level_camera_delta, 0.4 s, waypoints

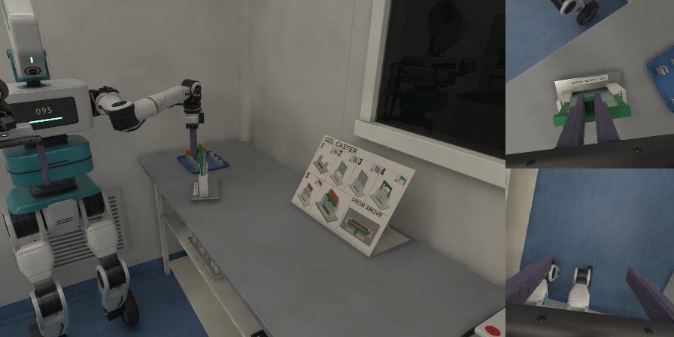R -639 418 880, 0 100 0, -78 0 -63, 128. L -242 495 1383, -3 100 6, -11 -7 99, 15. Base. Camera 685, 0 38 92, 100 0 0

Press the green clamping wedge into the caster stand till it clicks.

R500500500 L500542506493500499485 B500500500
